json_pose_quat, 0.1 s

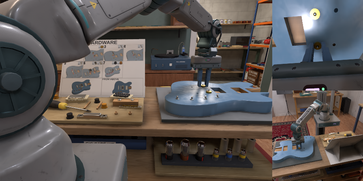R 605 -396 935, -1 0 -100, -1 100 0, 19. Camera -96 -152 1134, 95 7 -31, 7 -100 -2
{"arm": {"position": [0.605, -0.396, 0.935], "rotation": [0.004, 0.007, -1.000, 0.001], "gripper": 0.019}}

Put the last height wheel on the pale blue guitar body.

{"arm": {"position": [0.605, -0.396, 0.936], "rotation": [0.005, 0.257, -0.966, 0.000], "gripper": 0.034}}
